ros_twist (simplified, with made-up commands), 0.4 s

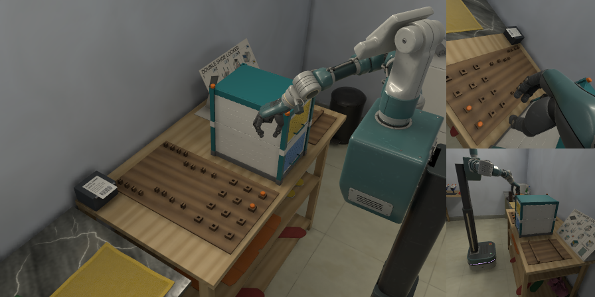R 449 -187 1122, 1 1 -100, 92 40 1, 30, tips 15 24 124, 24 69 125, 6 70 125, -10 40 66, -22 39 60. Base. Camera -49 857 2010, 42 -64 -64, -83 -55 0

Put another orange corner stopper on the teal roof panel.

twist: {linear: {x: 0.014, y: 0.126, z: -0.191}, angular: {x: -0.02, y: 0.03, z: 0.00}}
gripper: {position: 0.030}
thumb: {thumb_x: 0.000, thumb_y: 0.000, thumb_z: 0.000}
index: {index_x: 0.000, index_y: 0.000, index_z: 0.000}
middle: {middle_x: 0.000, middle_y: 0.000, middle_z: 0.000}
ring: {ring_x: 0.000, ring_y: 0.000, ring_z: 0.000}
little: {little_x: 0.000, little_y: 0.000, little_z: 0.000}
cmd_vel: {linear: {x: 0.000, y: 0.000}, angular: {z: 0.000}}
